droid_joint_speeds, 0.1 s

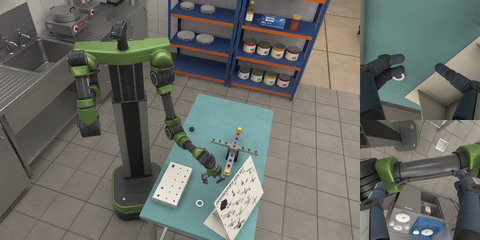R joints -4 81 128 -3 111 2, 254 -201 1519, 0 0 -100, 100 0 0, 126, tips 0 -75 146, 12 74 147, -12 74 147. L joints 23 18 89 -31 -84 -127, 549 474 938, 0 -3 -100, 20 98 -3, 52, tips 0 35 134, 12 -34 136, -12 -34 136. Torso joints 704. Base. Camera 1565 55 2451, -72 14 -68, 16 99 3

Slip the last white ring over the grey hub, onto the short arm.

[0.00, 0.00, 0.00, 0.00, 0.00, 0.00, 0.00, 0.000, 0.000, 0.000, 0.000, 0.000, 0.000, 0.000, 0.000, 0.000, -0.46, 0.39, -0.73, -0.26, -0.20, 0.86, 0.56, 0.000, 0.000, 0.000, 0.000, 0.000, 0.000, 0.000, 0.000, 0.000, 0.000, 0.000, 0.000, 0.00]
